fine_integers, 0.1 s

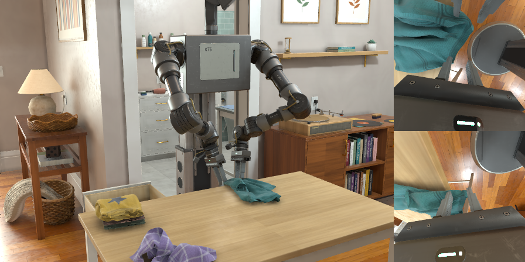R 228 -47 818, 28 24 -93, -96 0 -28, 34. L 225 53 817, 27 -24 -93, -96 0 -28, 34. Base. Camera 1830 -1005 1445, -87 45 -21, 46 89 -1
22757,-4744,81752,-19926,19218,-445,3422,22525,5257,81722,-21216,22042,-5692,3357,0,0,0

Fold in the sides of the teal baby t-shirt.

21961,-4694,81712,-20072,19439,-113,3422,21777,5215,81722,-21455,22199,-5377,3357,1,0,0
